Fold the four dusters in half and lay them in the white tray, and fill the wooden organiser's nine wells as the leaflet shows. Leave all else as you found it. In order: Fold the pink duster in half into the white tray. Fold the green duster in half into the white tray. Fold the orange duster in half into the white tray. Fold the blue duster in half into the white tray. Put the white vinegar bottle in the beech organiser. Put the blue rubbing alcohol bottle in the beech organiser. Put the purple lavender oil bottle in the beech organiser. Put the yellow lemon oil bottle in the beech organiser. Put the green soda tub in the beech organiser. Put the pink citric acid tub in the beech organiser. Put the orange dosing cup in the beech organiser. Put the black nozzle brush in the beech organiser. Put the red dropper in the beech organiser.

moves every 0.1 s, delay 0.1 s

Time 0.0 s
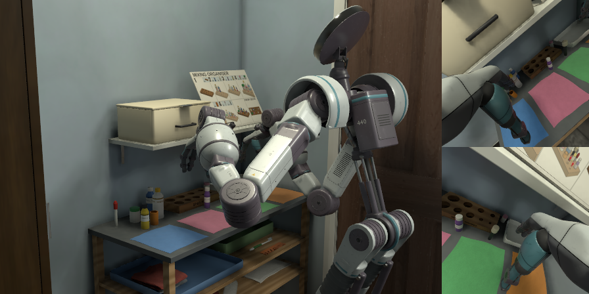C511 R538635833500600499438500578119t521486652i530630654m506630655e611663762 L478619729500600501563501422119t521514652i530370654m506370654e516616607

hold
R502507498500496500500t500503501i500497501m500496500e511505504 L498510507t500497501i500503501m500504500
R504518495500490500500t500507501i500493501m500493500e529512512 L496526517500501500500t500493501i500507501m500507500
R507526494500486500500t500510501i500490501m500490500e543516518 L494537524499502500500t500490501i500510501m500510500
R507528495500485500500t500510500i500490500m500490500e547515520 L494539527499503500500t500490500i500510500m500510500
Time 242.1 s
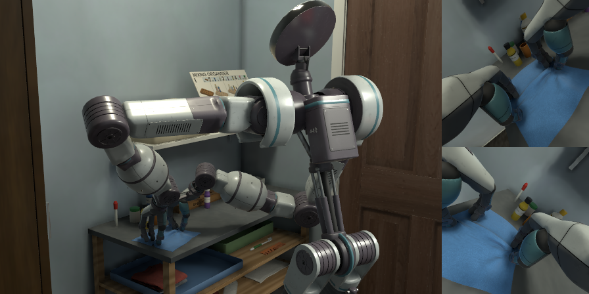C511 R458680732500600500412499548015t522541654i530574655m506579654e589663738 L437679700499600501566501425032t522466652i529417654m506410654e421554596

Rt500508499i500493499 Lm500502500
R500504501t500509498i500492499 Lt500496500i500502500m500502500
Rt500510498i500492499 Lm500502500
R500503501t500508499i500498499 Li500503499
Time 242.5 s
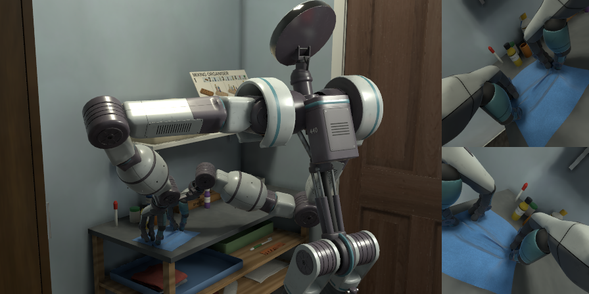C511 R458680732500600500412500548008t521546654i530569656m506580654e589663738 L437679700499600502566502425028t522464652i529418654m506412654e421554596

Rt501504498i500495498 Lt500495499i500503499m500502500
R500504501t502508498i500492498m500497500
Rt502511496i499489497m500496499 L499502501
Li500501500m500501500
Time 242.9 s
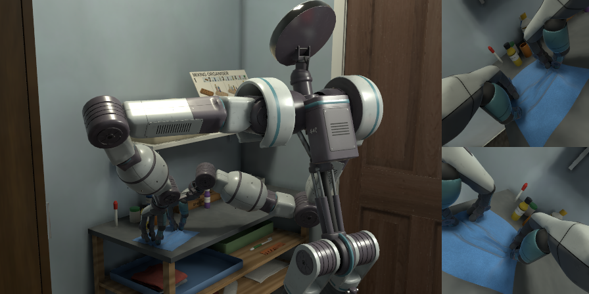C511 R458680732499600500412499548005t520548654i530568656m506579654e589663738 L438679700499600501566501425025t522462652i529421653m506414654e421554596

hold
Lm500501500
L499502500t500498500i500501500m500501500
hold
L499503500t500498500m500501500
Lt500497499i500501500m500502500
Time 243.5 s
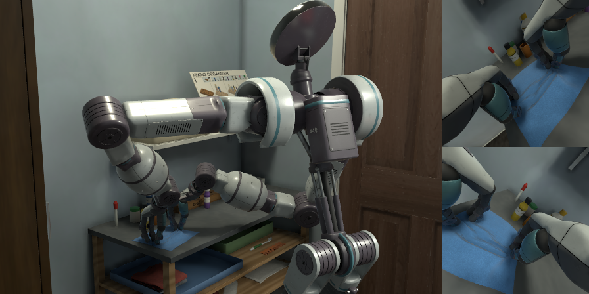C511 R458680732499600500412499548002t520549653i530567656m506576653e589663738 L437679700499600501566502425020t522460652i529423653m506415654e421554596

hold
R501505501 L499502501
Lt500498500
R501504500
L500503500i500501500
Lm500501500
R500504501 Lm500502500
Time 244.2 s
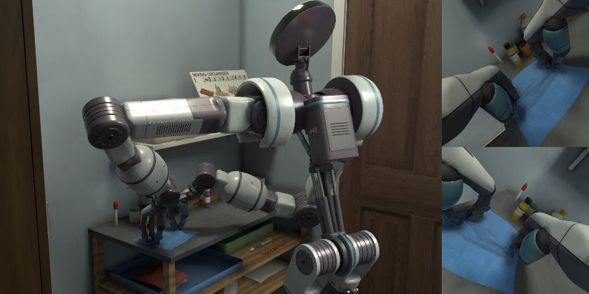C511 R458680732499600500412499548002t519549653i530567656m506576653e589663738 L437679701499600502566502425017t522457651i529424653m506416653e421554596

L499502500t500498500
hold
Li500501500
L500503500m500502500
Li500501500
Lt500497499
Li500501500m500502500
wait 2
Rt503512497i500489496 L500502499t501497500i500502500m500502500
Rt503514496i499488496m500499500 Lt501495499i500503500m500503500
